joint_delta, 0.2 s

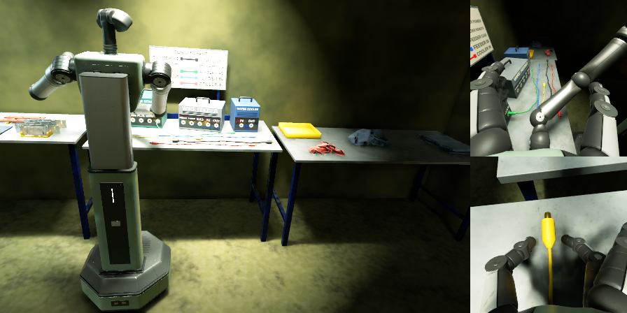R joints 37 -4 -48 55 -55 -23 104, 520 213 867, 3 69 -72, 100 -3 0, 39, tips 0 -29 145, 23 103 129, 0 28 147, -23 103 129. L joints 43 44 -19 111 -66 33 148, 489 63 1319, -5 -99 -15, -100 6 -6, 126, tips 0 76 145, 23 -74 147, 0 -74 147, -23 -74 147. Torso joints 867. Base. Camera -1596 -407 1669, 90 -14 -41, -12 -99 7

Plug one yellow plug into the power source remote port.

R500500499502501497501491t500505500i500499500m500495500r500500500 L500500500500500500500500 B500500500
